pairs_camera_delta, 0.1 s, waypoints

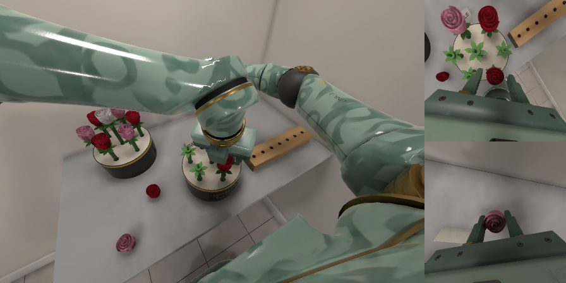R -29 -123 705, -11 57 81, 61 -61 51, 41. L 31 35 378, 10 44 89, 94 25 -22, 54. Base. Camera 509, 0 -65 -76

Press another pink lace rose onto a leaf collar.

R: position x=+0 y=-32 z=-44 rotation rx=-0.5 ry=-2.6 rz=-3.0 grip=-3 | L: position x=-22 y=-15 z=-19 rotation rx=+0.2 ry=-0.2 rz=+0.9 | base forward=+0 left=+0 turn_left=+0.0
